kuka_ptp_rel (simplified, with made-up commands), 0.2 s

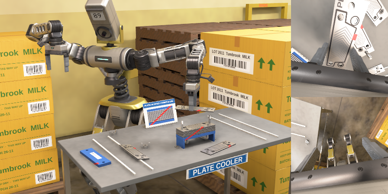R joints 123 25 -94 94 -60 98 -110, 397 -69 328, 0 0 -100, 0 -100 0, 110. L joints 67 123 -74 106 101 -83 87, 187 580 163, 0 0 -100, 98 22 0, 57. Torso joints 387. Base. Camera 1770 1291 658, -82 -51 -25, -52 85 -2

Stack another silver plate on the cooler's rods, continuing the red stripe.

L: PTP_REL {A1 -2.08, A2 -2.96, A3 1.69, A4 -3.47, A5 0.17, A6 0.44, A7 15.64}
L: GRIP(38.9)
